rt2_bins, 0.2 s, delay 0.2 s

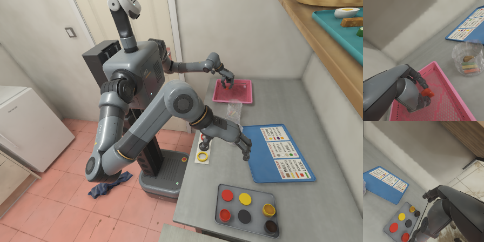R 500 -362 364, 1 0 -100, 100 8 1, 96, tips 17 -13 122, 29 106 123, 6 107 125, -18 107 121. L 481 353 116, 0 0 -100, -100 -10 0, 7, tips 16 -30 123, 25 -63 125, 6 -43 69, -13 -41 62. Base. Camera 503 -676 780, -27 67 -69, 96 25 -13

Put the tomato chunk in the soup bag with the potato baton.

0 128 128 128 128 128 128 0 128 128 128 128 128 128 128 128 128 128 128 128 143 86 136 128 127 167 255 128 128 128 128 128 128 128 128 128 128 128 128 128 128 128
